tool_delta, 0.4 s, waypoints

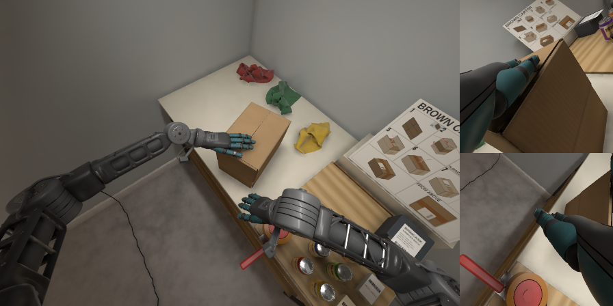R 105 578 62, 27 91 -32, -59 42 69, 30, tips 55 104 74, 27 144 97, 4 154 102, -18 145 97. L -4 634 335, 34 94 5, -93 35 -9, 30, tips 56 -104 75, 26 -143 97, 4 -154 101, -18 -144 99. Base. Head 10 62. Camera 1598, 0 88 47, 100 0 0

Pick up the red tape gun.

R579481576523502504499t500500500i500500500m500499500r500501500 L503510514491502499485t500500500i501506507m500512512r499509509 B500500500
